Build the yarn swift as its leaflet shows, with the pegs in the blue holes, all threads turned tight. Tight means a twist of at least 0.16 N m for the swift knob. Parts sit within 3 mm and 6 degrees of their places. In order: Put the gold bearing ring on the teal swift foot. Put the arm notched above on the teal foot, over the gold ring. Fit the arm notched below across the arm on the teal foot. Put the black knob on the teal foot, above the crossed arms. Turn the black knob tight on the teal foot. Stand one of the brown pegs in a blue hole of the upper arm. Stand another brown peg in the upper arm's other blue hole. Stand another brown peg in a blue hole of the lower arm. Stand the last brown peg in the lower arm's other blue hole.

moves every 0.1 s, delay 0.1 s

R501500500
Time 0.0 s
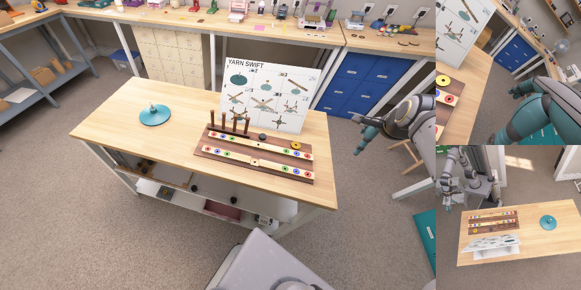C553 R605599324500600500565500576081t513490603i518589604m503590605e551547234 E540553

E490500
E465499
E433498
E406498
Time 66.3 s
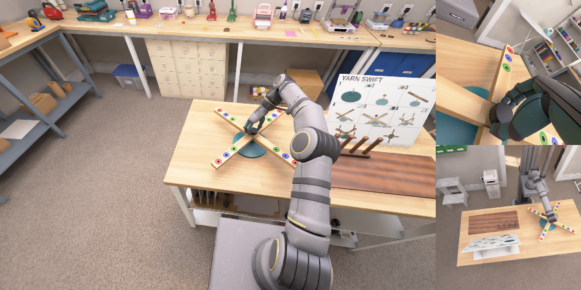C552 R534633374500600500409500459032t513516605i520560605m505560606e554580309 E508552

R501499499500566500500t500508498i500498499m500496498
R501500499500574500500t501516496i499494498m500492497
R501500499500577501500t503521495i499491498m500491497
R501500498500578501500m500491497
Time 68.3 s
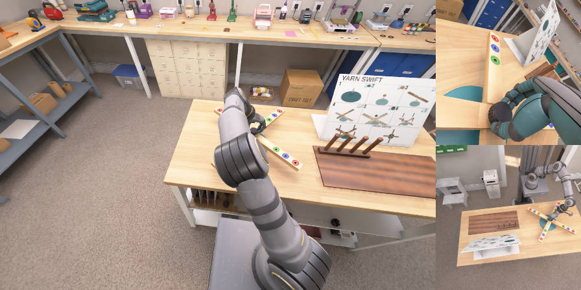C552 R535633374499600500600501505029t513517604i520559605m505558605e506568293 E508552

R499500500500529500500t501499500i500502500m501501500
R500500500500503500500t502499500i500502500m500502500
R500500500500474500500t501498500i500503500m500502500
R500499500500450500500t501496500i500505500m500506499
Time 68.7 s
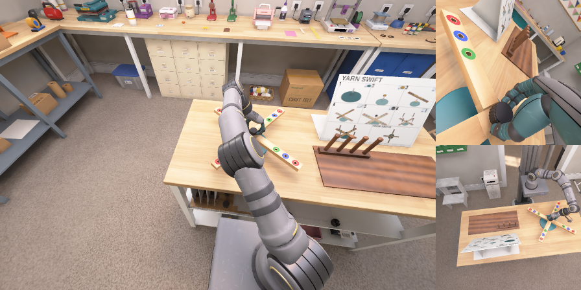C552 R535634374500600500594500465033t513516604i520561605m506561606e508577302 E508552

R500499499500434500500t500496500m500506499
R500500498499427500500
R500501498499424500500t499499500m500502500
R499501499500423500500
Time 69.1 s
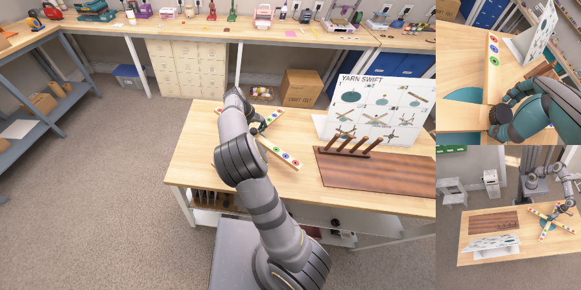C552 R535633374500600500597500523042t513512604i520566605m505567605e507564290 E508552

R499501499500427500500
R499501499501432501500
R500499499501438501500
R501497500502444500500
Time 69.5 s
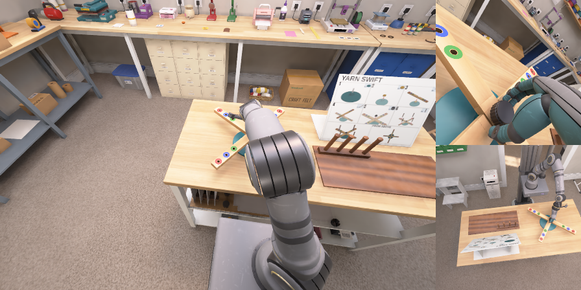C552 R534634373499600498551502586043t513512604i520566605m505567605e520551281 E508552

R502496501502448500500
R502496502502450500500
R502496503502446501500
R501496503501440502500
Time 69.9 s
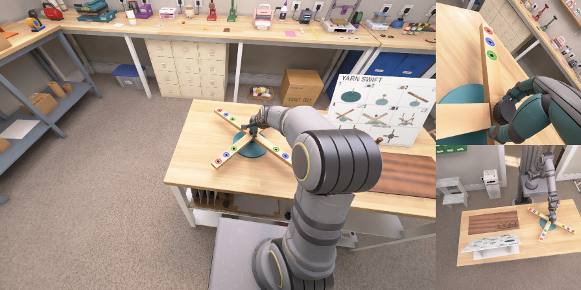C552 R534635373501600498495502600043t513512604i520566605m505567605e537548280 E508552

R500495503501433503500
R500495503501428504500
R501496502501425504500
R502497501501424504500
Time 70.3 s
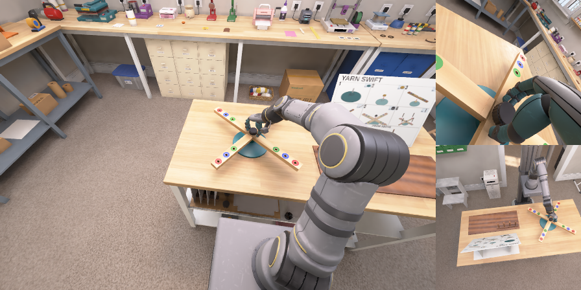C552 R534634373503600498433503574043t513512604i520566605m505567605e551553286 E508552

R503499501500423503500
R503500500500424502500t500502500i500498500m500499500
R503501499499433501500t500506500i500495500m500495500
R503501498499446500500
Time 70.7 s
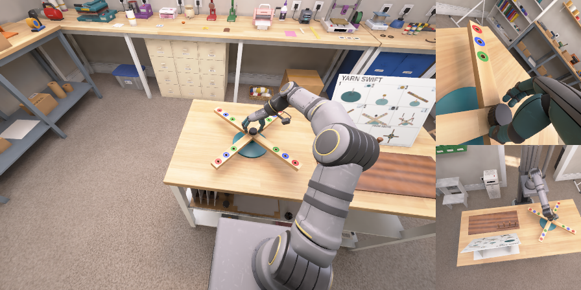C552 R534633374500600501400500500042t513512604i520566605m505567605e559569301 E508552

R502500498499464500500t500505500i500495500m500495500
R501500498499480500500t500501500i500495500m500495500
Rt500499500i500495500m500495500
Rt499500500i500499500m500501500
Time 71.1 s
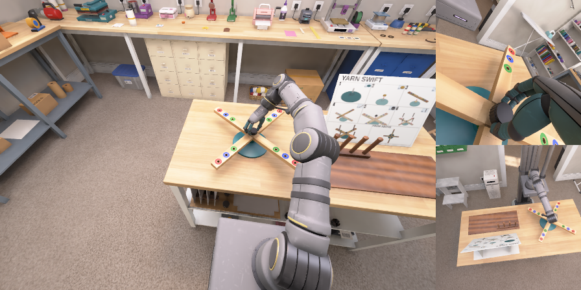C552 R534633374500600500411500454032t513516605i520561605m505561605e554582310 E508552

Rt500508498i500498499m500499499
Rt501516497i499495499m500496499
Rt502521495i499492498m500491497
R500499500500506500500t501519495
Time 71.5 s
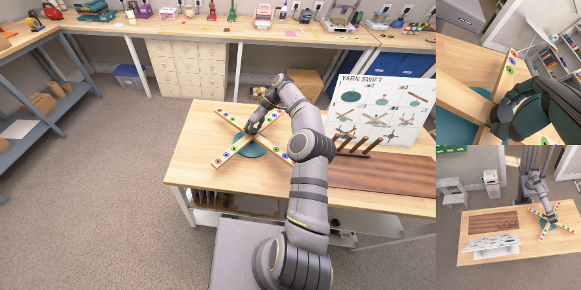C552 R534634373500600500412500452030t513517604i520559605m505561605e554583311 E508552

R500499500500515500500t501519495i499491498m499490497
R500499501500533500500i499491498
R500499501500552500500e516449463
R500499500500566500500
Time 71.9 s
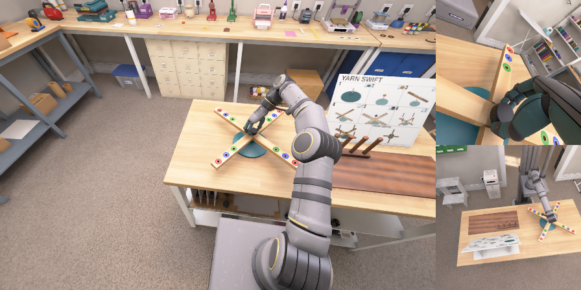C552 R534634374500600500407500464029t513518604i520559605m505560605e556579308 E508552

R500499500500574500500
R500500500500577500500
R501500499501577500500
R501500499501577500500m501493498
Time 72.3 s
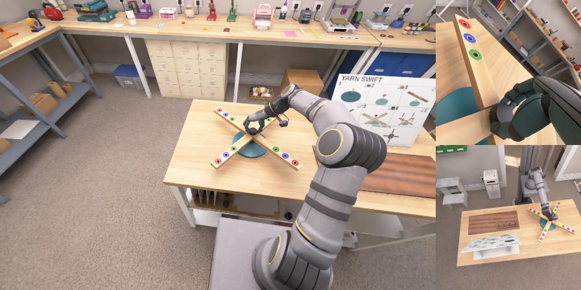C552 R534634374500600499407501536028t513517604i520558605m504559605e557561294 E508552

R502500499500575499500
R502500499500569500500
R502500499501561500500
R501500500502554500500t504518496i498490498m500490497
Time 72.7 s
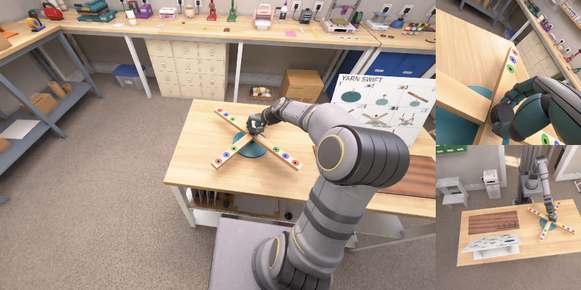C552 R534634374501600498462502592028t511519604i521559605m505561605e546550282 E508552

R501500500501551500500
R501500500501551500500
R501500500500553499500
R501499500500559498500
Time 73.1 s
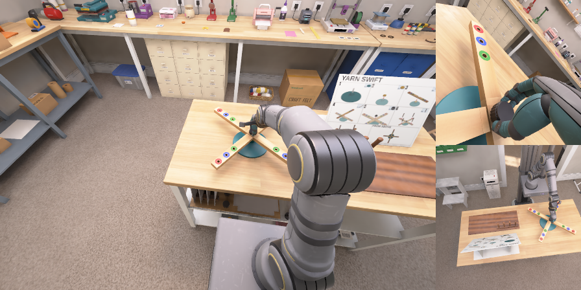C552 R534634374498600499519502598028t513520604i521560606m505561605e531548279 E508552

R501499500500566497500e437529514
R501499500500572496500
R500499500500576496500
R500499500500577497500
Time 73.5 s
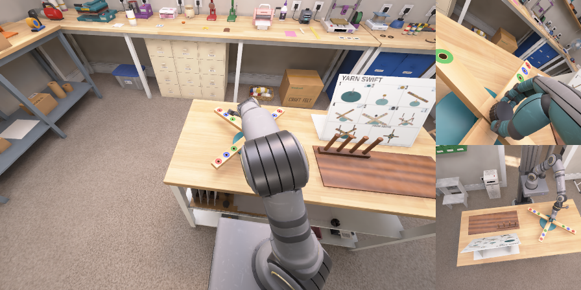C552 R535634374497600499576503565028t514519605i521559606m506560605e514555283 E508552

R500499499499577498500t501517496i498491498m500492498
R499500499499568498500t500508498i499496499m500497499
R499500498498556498500t501500500i500501500m500501500
R499500498499533499500t501500500i500502500
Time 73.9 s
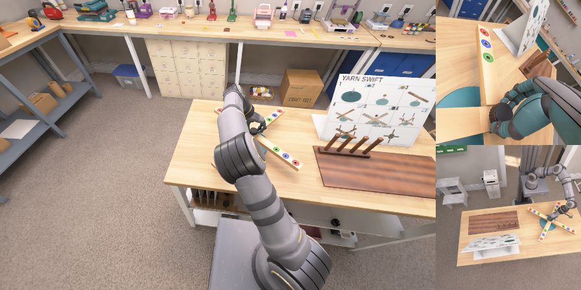C552 R535633374499600501599501489029t513518605i520558606m506560605e506571297 E508552

R499500498499508499500t501499500i500502500m500502500
R500500499499479500500t501498500i500502500m500502500
R500499500500453500500t501496500i500504500m500504500
R501499500500436500500t500495500i500507500m500505500
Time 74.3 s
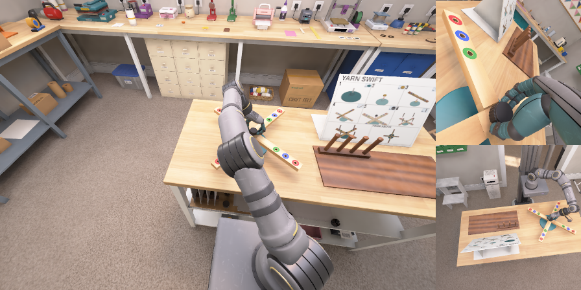C552 R534634374500600500595500469034t514516605i521561606m506562605e508576301 E508552

R500499499500427500500t499497500i500505500m500503500
R500500498500424499500
R499501498500423499500i499500500
R499502498500426500500
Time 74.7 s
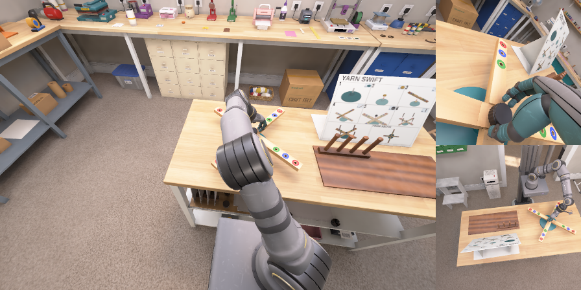C552 R535633374499600500592501539042t513512605i521567606m506566605e508561287 E508552

R498502499500431500500
R499500500501437501500
R500498501502443500500
R502496501502448500500
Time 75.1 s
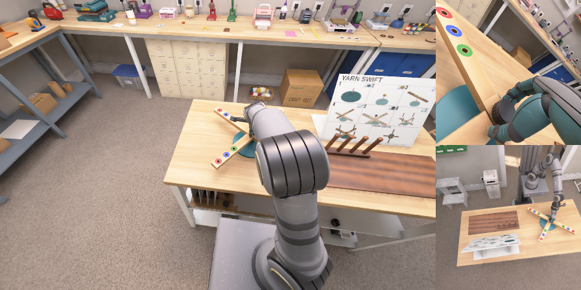C552 R534635373499600498539502592042t513512605i520567606m506566605e523550280 E508552

R502496501502450500500
R502496502501446501500
R501496503501441502500
R501495503501434503500
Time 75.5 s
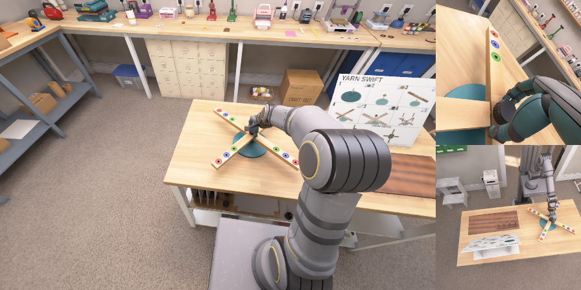C552 R534635373502600498484502599042t513512605i520567606m506566605e540548280 E508552

R500495503502429504500
R501495502502425504500
R501497501501424503500
R502498501500423503500
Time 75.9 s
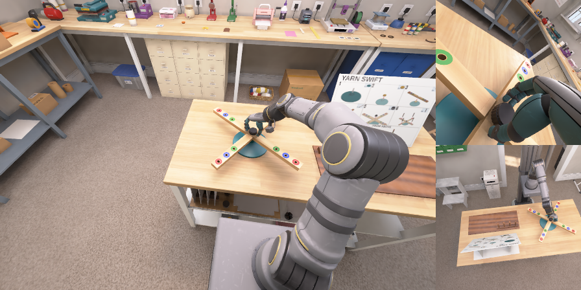C552 R534634374502600499422502563042t513512605i520567606m506566605e554555288 E508552

R503500500500423502500t500501500i500499500
R504501500499431501500t500505500i500495500m500495500
R503501499499443500500
R503501498499460500500t499505500i500494500m500495500
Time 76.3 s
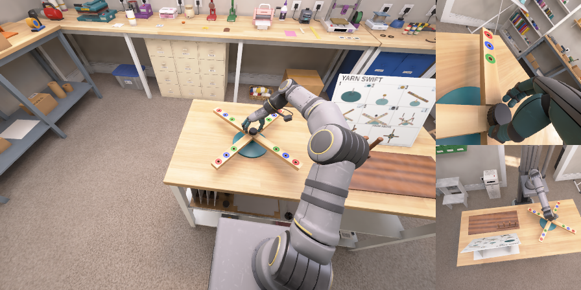C552 R534633374500600501401500485040t513513605i520566606m506566605e558573304 E508552

R501501498499477500500t499505500i500494500m500495500
Rt499501500i500494500m500495500
Rt500504499i500497499m500498499
Rt501512497i500495498m500496498
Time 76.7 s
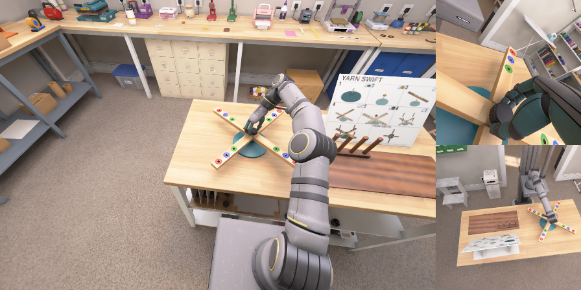C552 R534633374500600500412500452032t513516605i520560606m505560606e554583311 E508552

Rt501520495i499492498m500494498
Rt501521495i499491498m500492498
R500499499500505500500t502526492i498488497m499489496
R500499499500513500500t502526491i498487496
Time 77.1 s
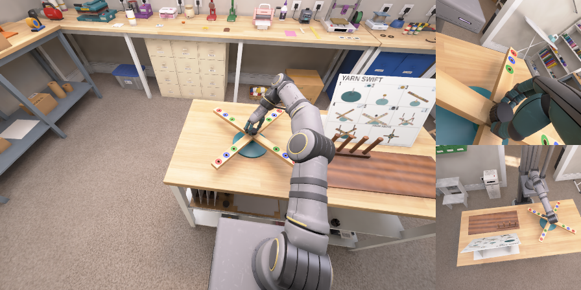C552 R534634374500600500412500452029t513518604i520559605m506559605e554584311 E508552

R500499500500529500500t502528491i498486496m499487496
R500499500500548500500i499486496
R500499500500563500500t501520495i499490498m500491498
R500499500500572500500
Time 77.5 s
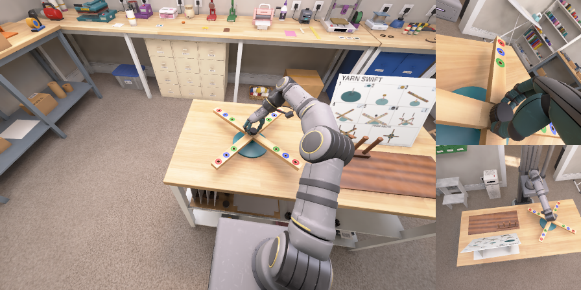C552 R534634374500600500401500483028t513518605i520558605m505559605e558576306 E508552

R500499500500576500500m500492497
R501500500500577500500t501523494m500491497
R501500499501577500500t502526492i499489497m500490496
R502501499500576499500t503529491i499488497m500489496
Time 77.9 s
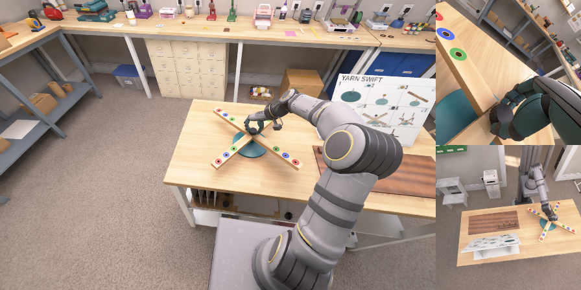C552 R534634374500600499419501559029t512517605i520558605m505558605e557558291 E508552

R502501499501571499500t504529490i499488496
R502500499501562500500i498487496m500487495
R502500499502555500500t505527491
R501500500501551501500
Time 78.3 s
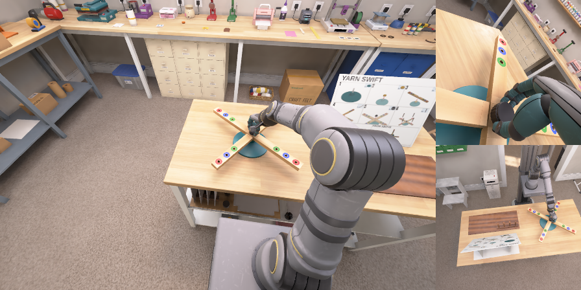C552 R534634374500600499482502598028t511520604i521559605m506561605e544549281 E508552

R501500500501551500500
R501500500500553499500e442509501
R501499500500558498500
R501499500500565497500
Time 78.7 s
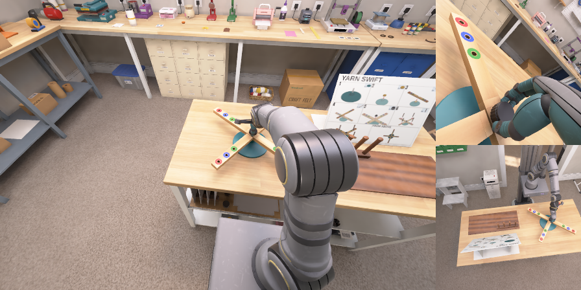C552 R534634374497600499536502593028t512520604i521559605m506561605e528549280 E508552

R501499500500571497500
R501499500500575496500
R501499499500577497500
R500499499499577497500
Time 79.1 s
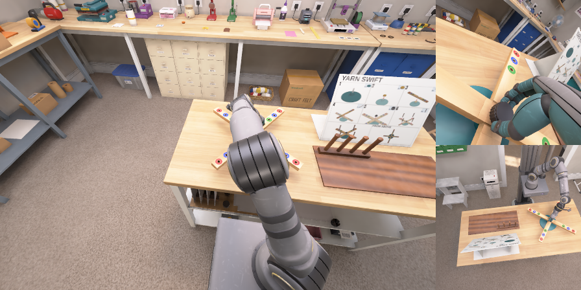C552 R535634374498600500590502543028t513519605i521559605m506560605e512557285 E508552

R500499499499571498500t502514497i499493498m499493498
R500500498499559499500t500501500i500501500m500501500
R500500498499538499500t500499500
R499500498499513499500t501499500i500502500m500502500
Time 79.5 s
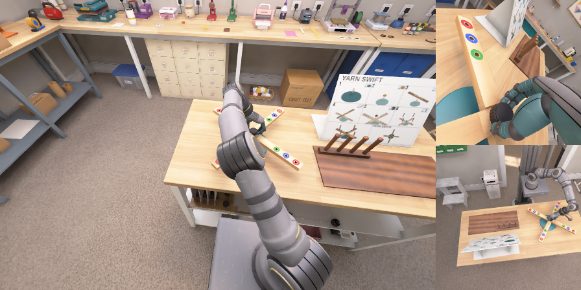C552 R535634374499600501596501471031t513517605i521559605m506561605e508574299 E508552

R500500499499485500500t501499500i500502500m500502500
R500499499499458500500t501498500i500503500m500503500
R500499500499439500500t500493499i500507500m500506500
R500499499500429500500t499495499i500505500m500504500
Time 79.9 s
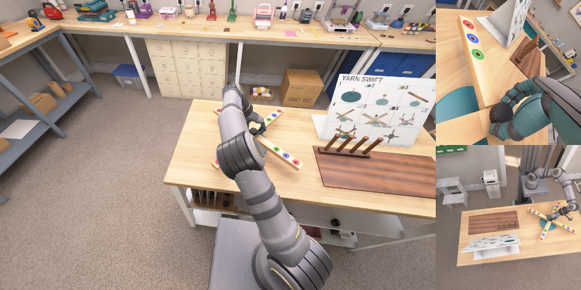C552 R535634374499600500599501487035t514515605i521562605m506563605e507573299 E508552

R500500499500424500500t499497500i499503500
R500501498500423500500
R499501498500425500500t500501500
R498502499501430500500m499500500
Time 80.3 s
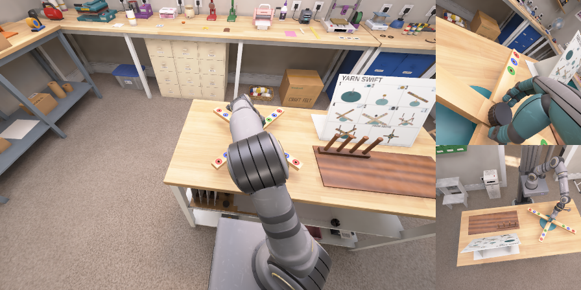C552 R535634374499600499578501562043t513511605i520567605m506567605e511557285 E508552

R499500499501436500500
R500499500502442500500
R501497501502447500500
R502496502502450500500
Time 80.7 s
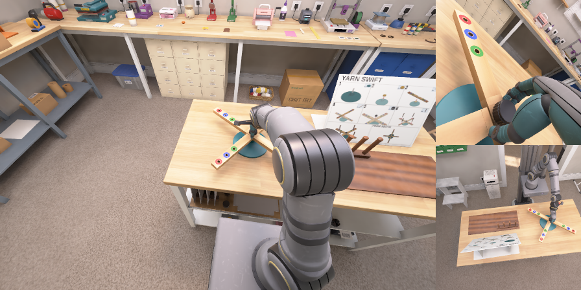C552 R534635373500600498521502598042t513512604i520567605m505567605e528549280 E508552

R502496502501447501500
R502496502501442501500
R501496503501436502500
R500496503501430503500
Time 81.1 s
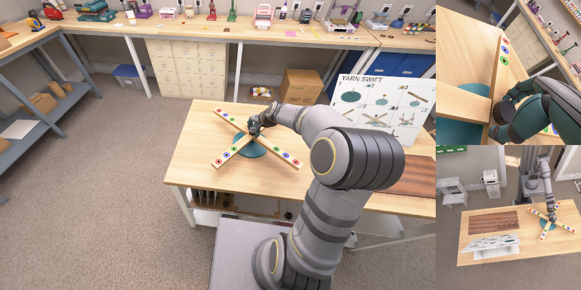C552 R535635373503600498464503593042t513512604i520567605m505567605e544549281 E508552

R500496503501426504500
R501497502501424504500
R502498501500423503500
R503499500500423502500
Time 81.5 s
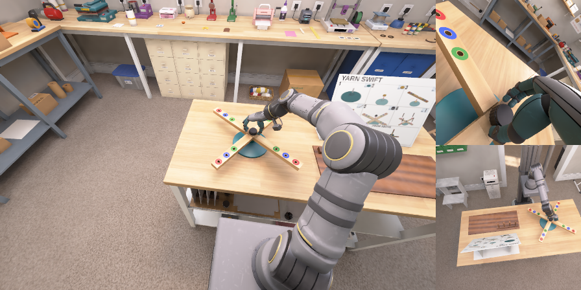C552 R534634374501600500408501540042t513512604i520567605m505567605e557558291 E508552

R503500499499429501500t500505500i500495500m500495500
R503501498499440501500
R503502498499456500500i500495500m500495500
R502501498499473500500t500504500i500494500m500495500
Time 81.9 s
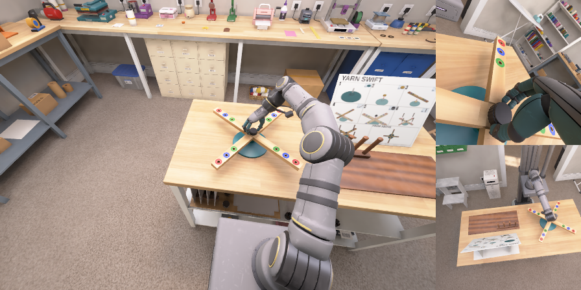C552 R534634374500600501406500467035t513515604i520563606m505563605e558577306 E508552

Rt500504500i500494500m500495500
Rt500499500i500499500m500498500
Rt500508499i500496499m500497499
Rt501519495i499491497m500492497
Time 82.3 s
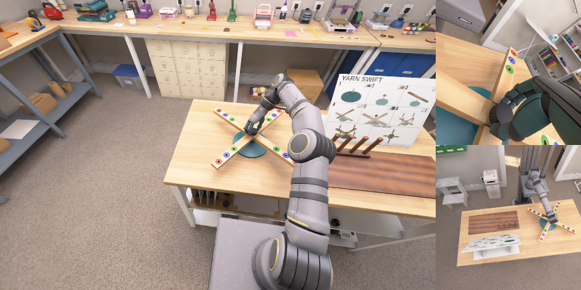C552 R534634373500600500413500451032t513516604i520560606m505560606e554584311 E508552

Rt502528491i499487496m500488495
R500500500500504500500t502526492
R500499500500511500500t502526491i498486496m500487495
R500499500500526500500t502526492
R500499500500545500500
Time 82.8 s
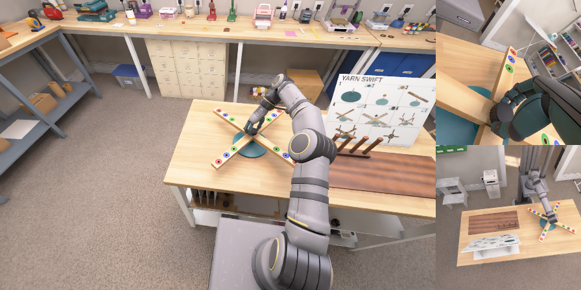C552 R534634374500600500411500455028t513518604i521558605m505559605e555583310 E508552

R500499500500561500500e516442456
R500499500500571500500
R501499499500575500500
R501500499501577500500
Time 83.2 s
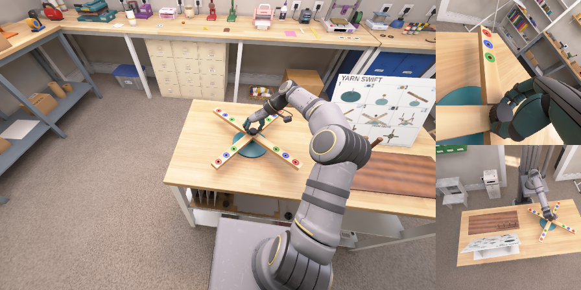C552 R534634374501600500400501508028t513518604i521558605m505558605e560568299 E508552

R501500499501577500500
R502501499500576500500
R502501499500572500500t504527491i498488497m500488496
R502500499501564500500
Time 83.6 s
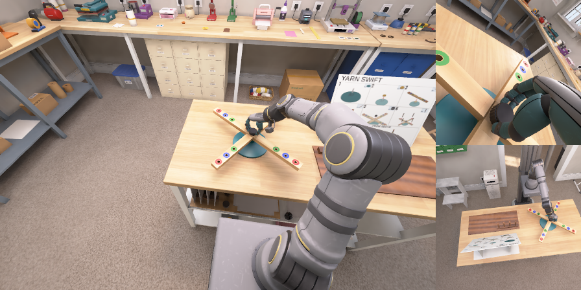C552 R534634374501600499438502579028t511518604i520558605m505559605e552553285 E508552

R501500499502556500500
R501500499502551500500i497486496m500486495
R500500499501550500500
R500500500500551500500
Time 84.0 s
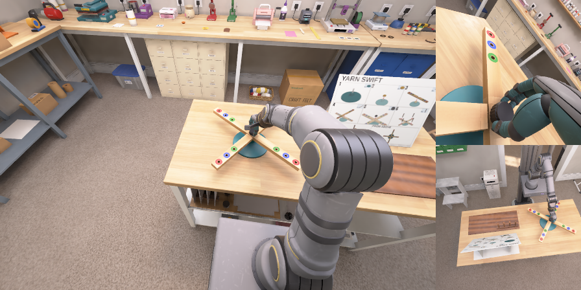C552 R535634374500600499500501600028t513519604i521559605m505560605e537548280 E508552

R501500500500555499500
R501499500500562497500
R501499500500569497500
R501499500500574496500
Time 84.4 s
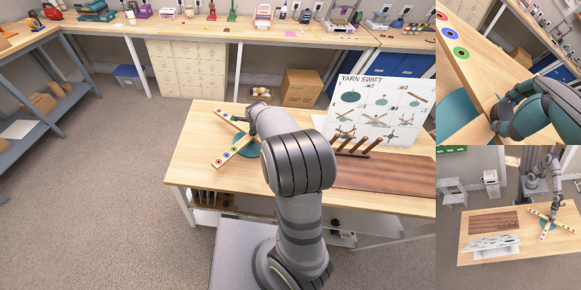C552 R534634374497600499554503584028t514519604i520560605m505560605e521551281 E508552

R500499500500576497500
R500499499499577497500
R500499498499573498500
R499500498499563499500t508527491
